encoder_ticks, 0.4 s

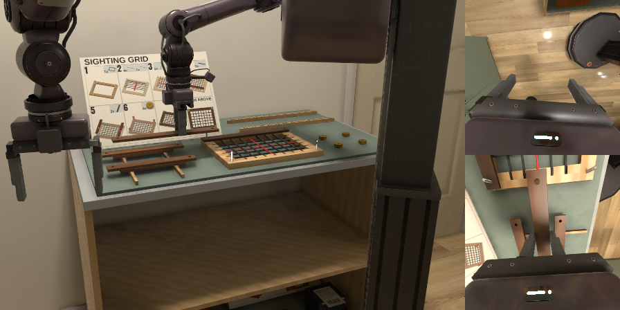R joints 72 50 -92 94 -74 -13 94, 471 -247 103, 1 -1 -100, -61 79 -1, 29. L joints 107 60 -128 103 -65 3 -111, 450 330 161, 0 0 -100, -88 -47 0, 110. Torso joints 829. Base. Camera -15 939 463, 26 -91 -32, -96 -27 0
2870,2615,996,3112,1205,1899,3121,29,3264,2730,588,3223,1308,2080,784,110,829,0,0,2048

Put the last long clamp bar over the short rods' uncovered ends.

2815,2813,995,3323,1240,1855,3121,0,3263,2729,588,3221,1308,2081,783,110,829,0,0,2048
